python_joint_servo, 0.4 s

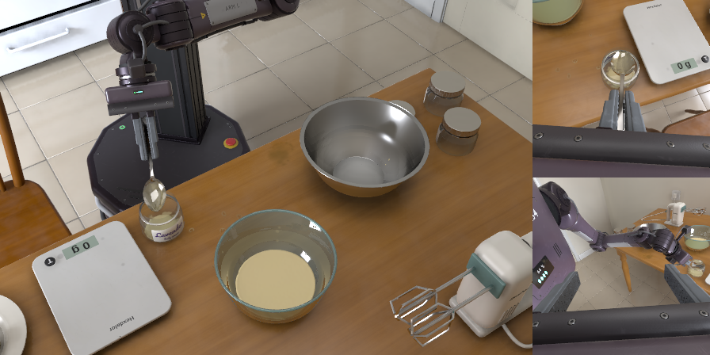R joints 12 66 17 135 -62 50 -102, 320 -113 1169, -9 95 -30, 99 7 -9, 110. L joints 11 31 -23 113 -15 -83 -114, 555 232 867, 59 25 -77, 38 -92 0, 7. Torso joints 700. Camera 1225 595 1619, -65 -15 -75, -21 98 -1
right.servo_j([0.213, 1.149, 0.299, 2.358, -1.091, 0.879, -1.788])
right.gripper.move(0.110)
left.servo_j([0.184, 0.537, -0.405, 1.969, -0.253, -1.442, -1.982])
left.gripper.move(0.007)
torso.move(0.700)

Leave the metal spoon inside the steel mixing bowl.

right.servo_j([0.213, 1.149, 0.300, 2.359, -1.091, 0.879, -1.788])
left.servo_j([0.502, 0.896, -1.026, 1.997, 0.047, -1.334, -1.708])
left.gripper.move(0.000)
